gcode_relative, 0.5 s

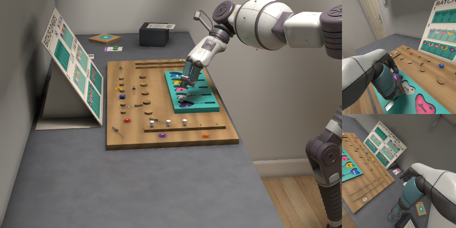R 537 -546 283, 0 0 -100, 100 0 0, 119, tips 21 -14 152, 30 130 154, 6 130 155. L 729 -62 77, 30 -21 -93, -72 -69 -7, 10, tips 24 -37 133, 26 -80 135, 9 -54 93. Camera 1542 1374 696, -43 -81 -40, -88 47 0

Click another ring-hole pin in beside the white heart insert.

T2 G91 G1 X-19.7 Y-16.2 Z-16.0 A13.8 B12.4 C-12.4 S9.5
